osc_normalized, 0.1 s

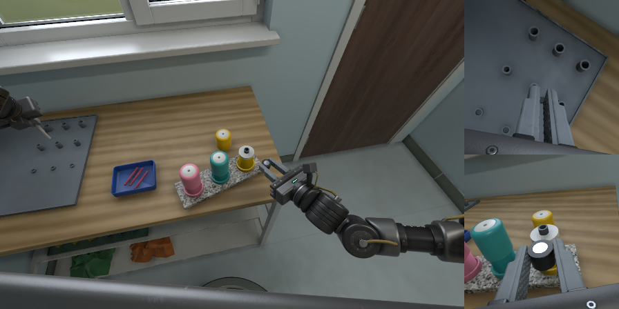R 489 -76 137, 76 61 -23, 63 -78 0, 27. L 590 681 163, 42 30 -85, 57 -82 0, 7. Base. Camera 122 5 692, 58 4 -81, 6 -100 0

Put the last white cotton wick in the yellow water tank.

[0.000, 0.000, 0.000, 0.000, 0.000, 0.000, 1.00, -0.002, -0.150, 0.013, -0.004, 0.000, -0.088, 0.92, 0.000, 0.000, 0.000]
